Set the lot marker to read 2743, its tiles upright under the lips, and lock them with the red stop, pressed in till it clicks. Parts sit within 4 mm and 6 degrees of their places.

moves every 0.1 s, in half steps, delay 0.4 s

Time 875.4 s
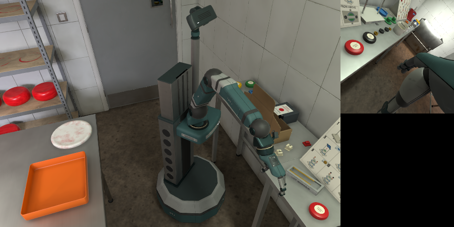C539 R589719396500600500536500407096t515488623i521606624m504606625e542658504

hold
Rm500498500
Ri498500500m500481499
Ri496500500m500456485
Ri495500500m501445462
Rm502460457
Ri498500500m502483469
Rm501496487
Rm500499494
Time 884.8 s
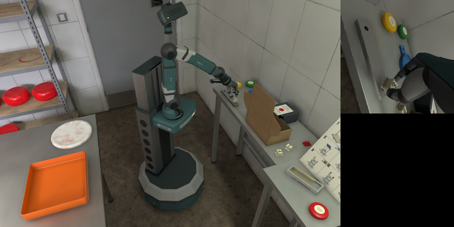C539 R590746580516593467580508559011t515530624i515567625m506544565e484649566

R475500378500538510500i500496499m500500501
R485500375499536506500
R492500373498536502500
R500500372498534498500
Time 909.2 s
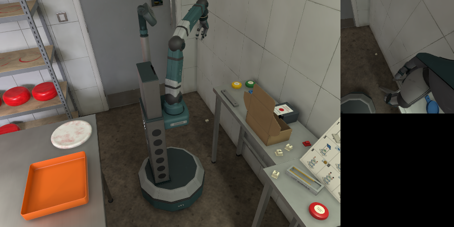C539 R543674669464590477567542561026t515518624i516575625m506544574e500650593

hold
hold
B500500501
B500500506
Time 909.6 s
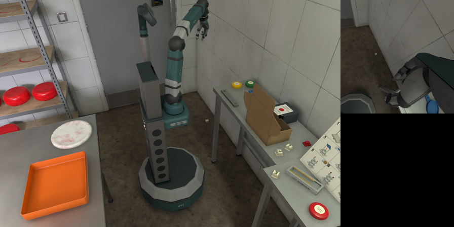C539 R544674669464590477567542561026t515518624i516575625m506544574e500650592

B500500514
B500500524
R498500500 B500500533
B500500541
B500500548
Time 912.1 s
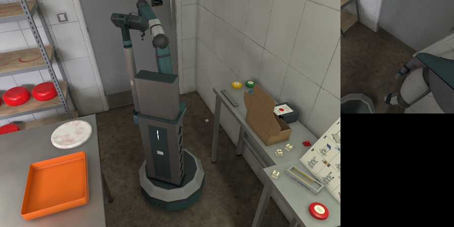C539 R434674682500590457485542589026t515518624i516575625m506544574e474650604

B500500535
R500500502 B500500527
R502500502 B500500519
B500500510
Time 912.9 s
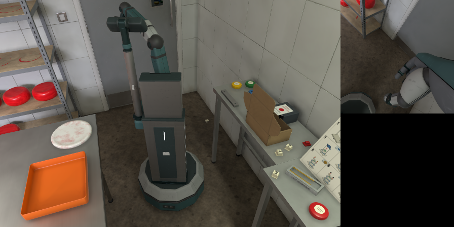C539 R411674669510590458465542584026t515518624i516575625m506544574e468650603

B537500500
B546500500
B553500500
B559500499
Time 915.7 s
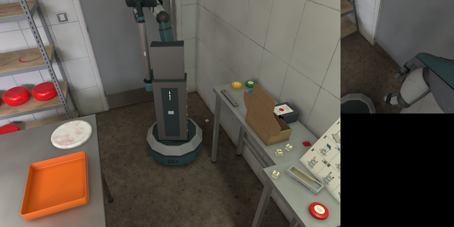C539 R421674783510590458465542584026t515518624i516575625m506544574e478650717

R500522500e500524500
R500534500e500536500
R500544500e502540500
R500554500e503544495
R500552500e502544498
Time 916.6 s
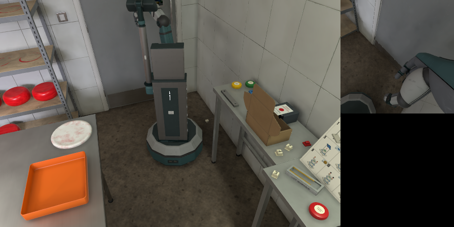C539 R421685783510590458465542584026t515518624i516575625m506544574e479661716

R500542500e500544500
R500542500e500544500
R502544500e500544500
R500546500e500544500
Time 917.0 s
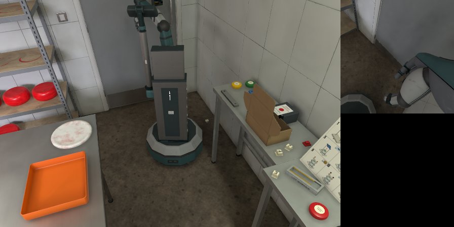C539 R421694783510590458465542584026t515518624i516575625m506544574e479670716

R500542500e498544502
R500542500e500544500
R500542500e500544500
R500542500e500544500
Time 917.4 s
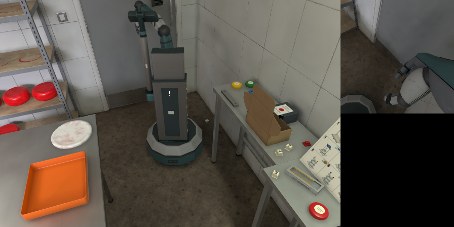C539 R421703783510590458465542584026t515518624i516575625m506544574e479679716

R500544500e500544500
R502542500e500544500
R502540500e500544500
R500536500e498544502
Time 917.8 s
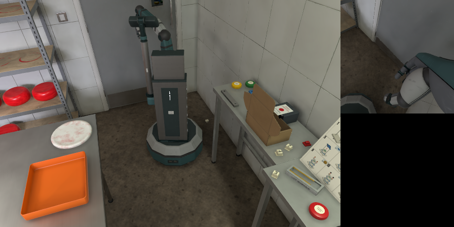C539 R421712783510590458465542584026t515518624i516575625m506544574e479688716

R500528500e497540505
R500514500e497524505
hold
hold
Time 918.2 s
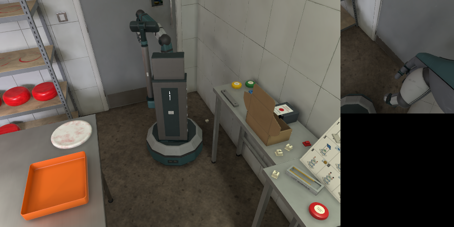C539 R421721783510590458465542584026t515518624i516575625m506544574e479697716

R500502500
hold
hold
R529532517502508502500t500497500i500503500
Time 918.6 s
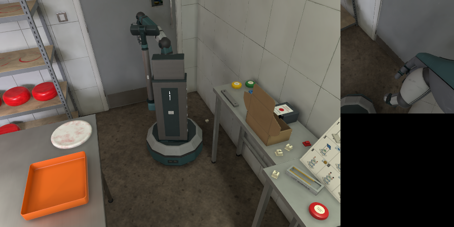C539 R421723783510590458465542584026t515518624i516575625m506544574e478700717

R559564535505518503500
R575580544507522503500
R573578544507522503500
R575580546507520503500
R579580545509520503500
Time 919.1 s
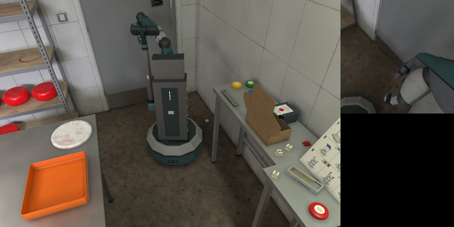C539 R425728785508591459468541585028t515517624i515577625m506544574e482699714

R579580545509522503500
R579580545509522503500
R582580541509522503500
R585580534508520501500
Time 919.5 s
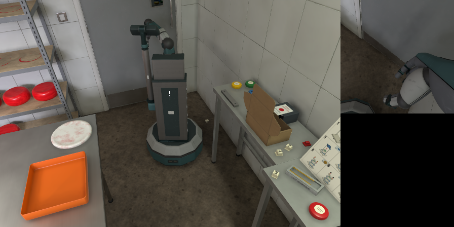C539 R438744794500592462481537591030t515515624i515578625m506544574e486699709

R586578530508520501500
R588580527508522501500
R589580523508522501500
R589580519508520501500
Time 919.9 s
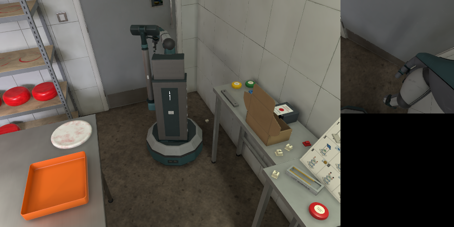C539 R453760803493594467495532594030t515515624i515578625m506544574e487699707

R590580515510520498500
R591580513510520498500
R591580509508522499500
R590580505508522499500
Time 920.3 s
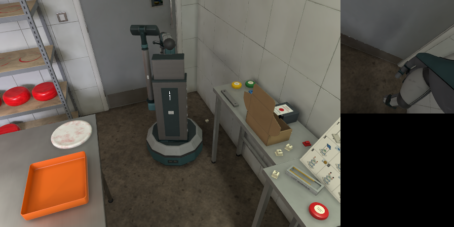C539 R469777808488596473509528596030t515515624i515578625m506544574e488699708

R591582500508522499500
R591582497508520497500
R590584495508520497500
R588584491508520497500
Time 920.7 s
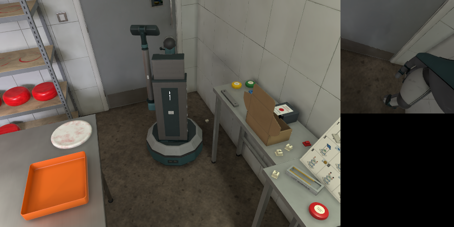C539 R486793810484597480523523595030t515515624i515578625m506544574e489699713

R587584489508522497500
R587584487508522497500
R584584483506522497500
R584586479506520497500
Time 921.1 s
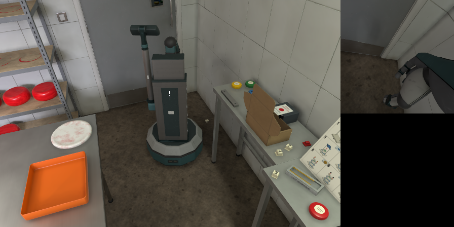C539 R503810810483598487537518591030t515515624i515578625m506544574e492700721

R581588478506520497500
R579588476506520497500
R577590475506522497500
R577590475508522497500
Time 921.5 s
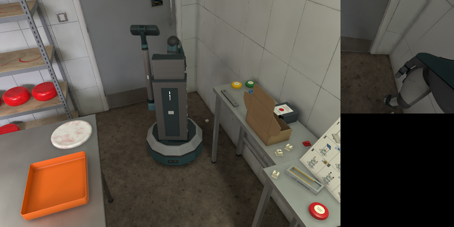C539 R519827808483598494550514585030t515515624i515578625m506544574e499704733

R574592473508520497500
R572592471506520497500
R570596470506520497500
R568596470506520497500
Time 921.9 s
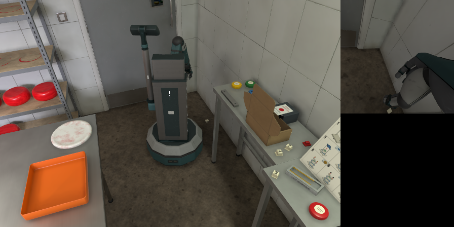C539 R534845803483599500562511578030t515515624i515578625m506544574e511713745

R564598469506520499500
R562598471506520499500
R560600471506520499500
R558600472506520499500
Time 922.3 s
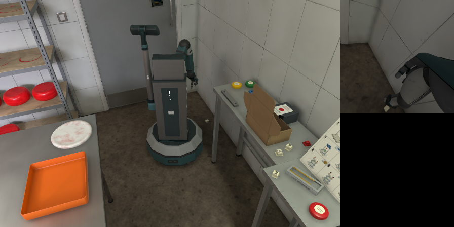C539 R547864798485599506573507568030t515515624i515578625m506544574e525727755

R556600470506520499500
R553600468506518499500
R551602469504518497500
R549604469504516497500
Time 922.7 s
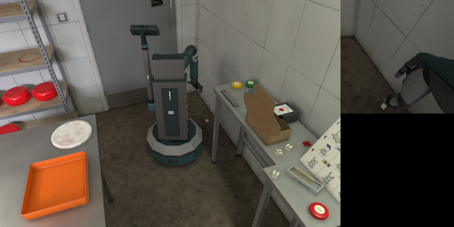C539 R559884793487598511582504558030t515515624i515578625m506544574e540746760

R548604469504516499500
R544604472506516499500
R538608475506514497500
R533610478504510497500
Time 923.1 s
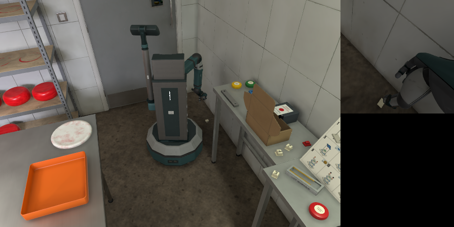C539 R569904788489598516588503547030t515515624i515578625m506544574e550767760

R526610485502508498500
R519610493
R512602500
R508586501
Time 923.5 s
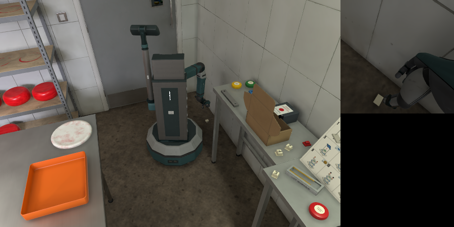C539 R577926783491598520593501538030t515515624i515578625m506544574e555790756

R504552501
R502520500
hold
hold
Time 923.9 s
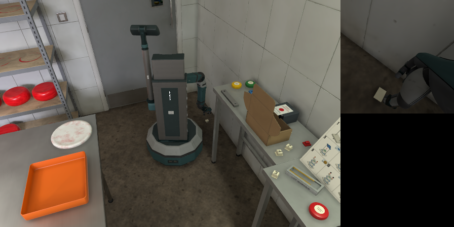C539 R581948782492598521593500536030t515515624i515578625m506544574e553811753

R502520502502502500500
R503538504
R501538504
hold
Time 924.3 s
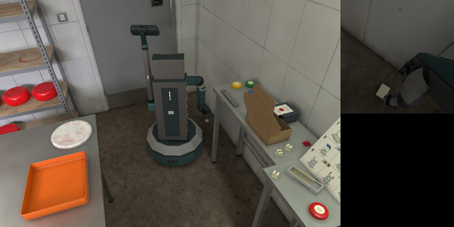C539 R581952782492598521593500535030t515515624i515578625m506544574e552814752

R502504500
hold
hold
hold
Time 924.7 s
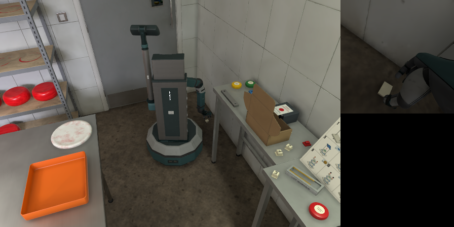C539 R581958783492597522594500535030t515515624i515578625m506544574e550821750

R500504500
R500518500e500518500
R500534500e500534502
R500546500e500544502
R500544502e500544502
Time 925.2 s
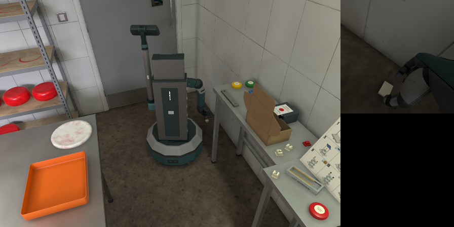C539 R581958783492597522594500535030t515515624i515578625m506544574e549821750

R500536500e500536502
R500518500
hold
hold
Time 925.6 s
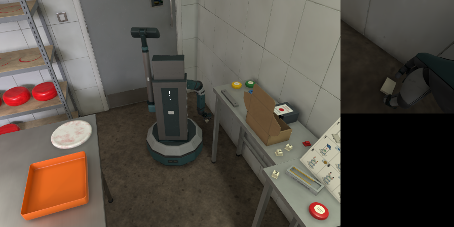C539 R581966783492597522594500535030t515515624i515578625m506544574e549829750

hold
hold
R499500506t500504500i500497500
R500500512498498502500t500505500i500495500
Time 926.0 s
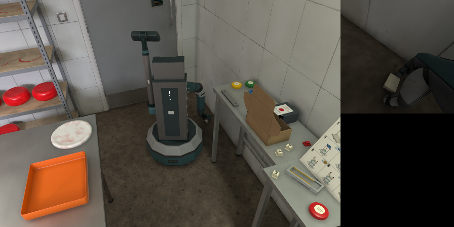C539 R581969783492597522594500535030t515515624i515578625m506544574e550832750

Rt500505500
Rt500504500i500496500
Rt500504500i500496500
hold
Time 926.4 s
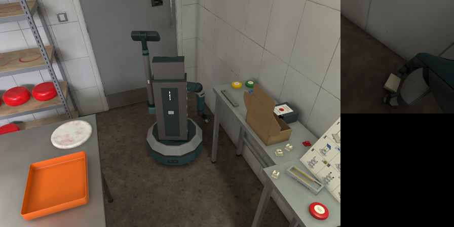C539 R581969784492597521594500535026t515518624i516575625m506544574e549832751

Rt500503500i500496500
Rt500504500
Rt499500500i500501500
Rt500504499i500497499m500500499
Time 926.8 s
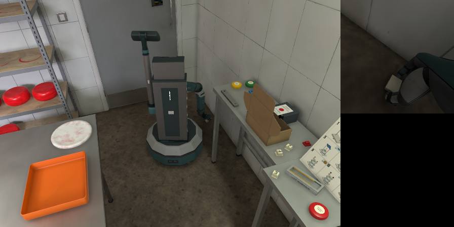C539 R581969784491597521593501536019t515523624i516571625m506544574e549832751

Rt501508498i501492498m500500497
Rt501510498i501489498
Rm500500497
Rt501509498i501491498m500500497
Rm500500497
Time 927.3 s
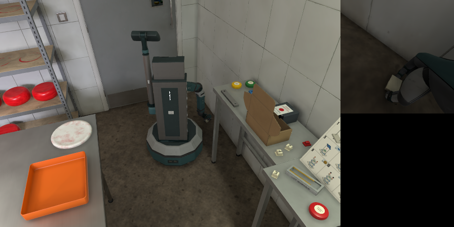C539 R581969784491597521593501536015t515526624i516568625m507544573e549832751

R500494500t501510498m500500497
R500486500t500508498m500500497e500486500
R500474500i501493499m500500497e498476500
R500464500m500500497e498466498
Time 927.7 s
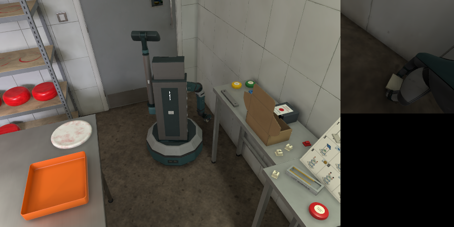C539 R581969784491597521593501536010t516529623i516564624m507544569e549832751

R500456500i500492498m500500497e500456500
R500446500t500508499i500491498m500501498e502448502
R500442500e505442503
R500444500e503446504
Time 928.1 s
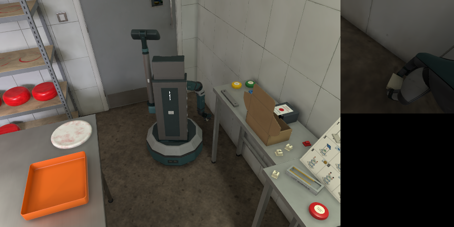C539 R581964784491597521593501536010t516529623i516565625m507544565e549827751

R500452500t501510498m500501499e500452502
R500454502e500456500
R500456502e500456500
R500456500e500458500
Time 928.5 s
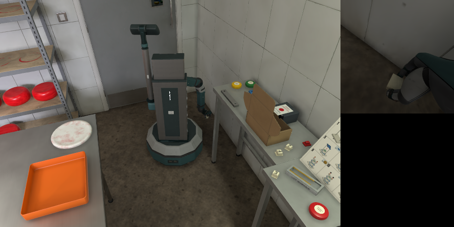C539 R581953784491597521593501536010t515529624i515564625m507545563e550815751

R500456500e500458500
R500454500e500456500
R500454500e500454500
R500456500e498458500
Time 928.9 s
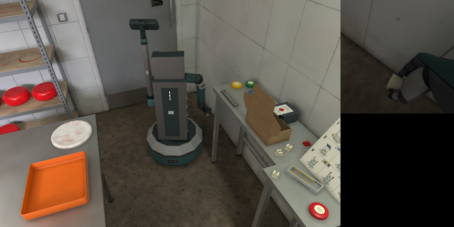C539 R581944784491597521593501536010t515530624i515565625m507545562e550806752

R500454500e500456500
R500454500e500456500
R500454500e500456500
R500456500e500456500
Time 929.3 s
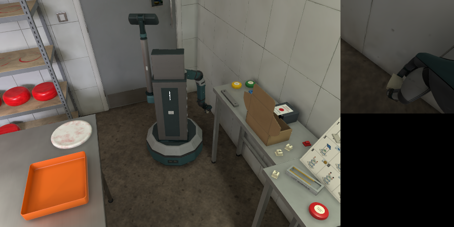C539 R581935784491597521593501536010t515530624i515565625m507545562e550797751

R500456500e500458500
R500456500e500456500
R500456500e500458500
R500460500e498462498
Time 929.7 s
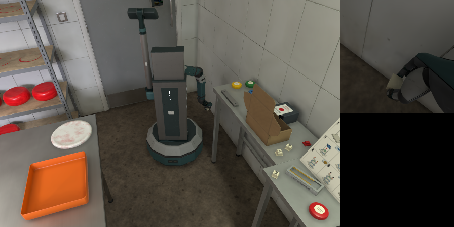C539 R581925784491597521593501536010t515530624i515565625m507545562e550787751

R500468500e495470497
R500478500e495480497
Ri502490497
hold
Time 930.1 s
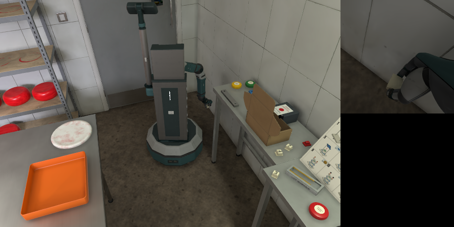C539 R581916784491597521593501536010t515530624i515565625m507545562e550779751

hold
hold
hold
R500460500
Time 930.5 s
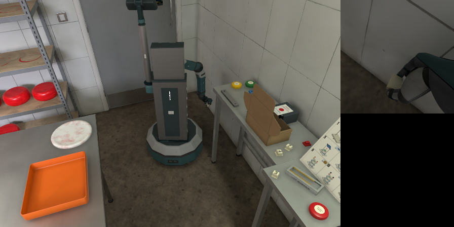C539 R581914784491597521593501536010t515529624i516564625m507545562e549776751

R500422502
R505396503
R502392502500498498500
R504388497496496499500
R503386495494494499500
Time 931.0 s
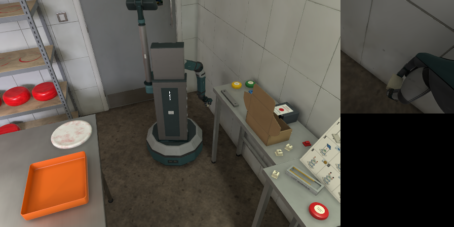C539 R581909784491597521593501536010t515529624i516564625m507545562e552768753

R505386491491490497500
R506386487489488496500
R507388483487486496500
R507388481487486494500
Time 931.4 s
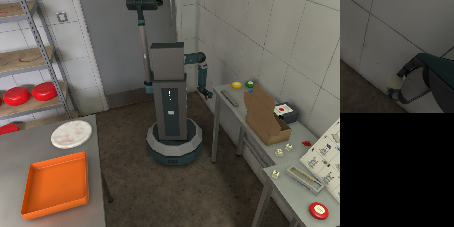C539 R582887784492598520593500537010t515529624i516564625m507545562e556745755

R506388479486484492500
R506390479485482493500
R506390477485482493500
R506388475485482493500
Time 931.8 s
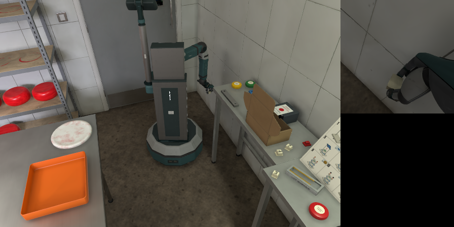C539 R584864781494599512589500545010t515529624i516564625m507545562e556722753

R507388472484482491500
R507390472486480490500
R505392473486480488500
R503390473486480488500
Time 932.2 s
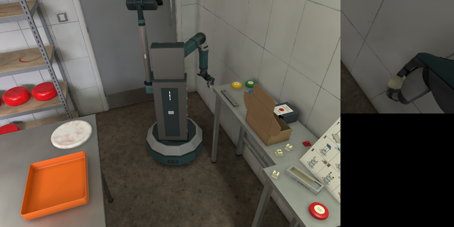C539 R585841775500600501583500555010t515529624i516564625m507545562e550699746

R503390471486480488500
R503390471486482488500
R501392473485482486500
R501392473485480486500
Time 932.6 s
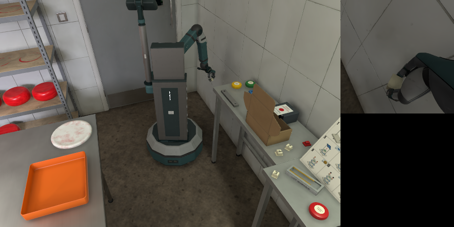C539 R586819770508599492575499566010t515529624i516564625m507545562e540680737

R500392474487480484500
R500390476487482484500
R498390478487482484500
R496392478487482482500
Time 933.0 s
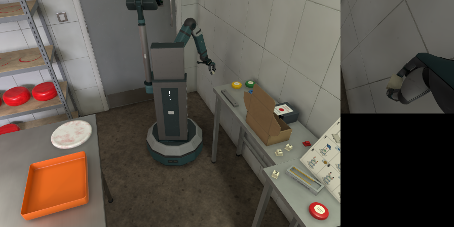C539 R587796764519597484565499576010t515529624i516564625m507545562e524665725

R493390481489482482500
R491390483489482482500
R490392488489482482500
R490394492491482481500
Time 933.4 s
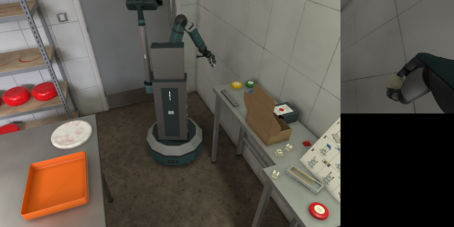C539 R587774759533592479554499584010t515529624i516564625m507545562e505656713

R489400494491484481500
R491412493493486483500
R493446495496492489500
R498478498
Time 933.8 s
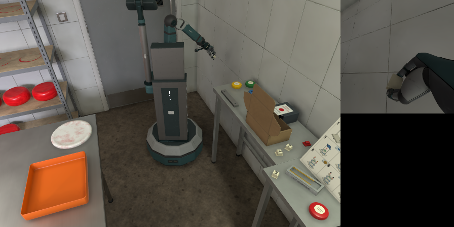C539 R585751756548585478542499591010t515529624i516564625m507545562e486654703

hold
hold
hold
B498500500
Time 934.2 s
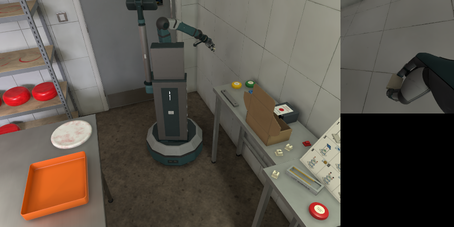C539 R584736755558578479535499594010t515529624i516564625m507545562e477655697

B494500501
B488500502
B483500503
B478500504
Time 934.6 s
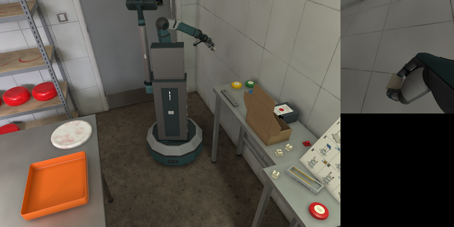C539 R584736755558579479535499594010t515529624i516564625m507545562e477655697

B474500506
B469500507
B465500507
B460500507
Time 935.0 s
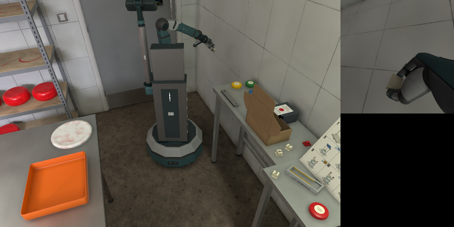C539 R583736749558579479534499594010t515529624i516564625m507545562e477655691

B456500509
B452499510
B448499510
B444499509
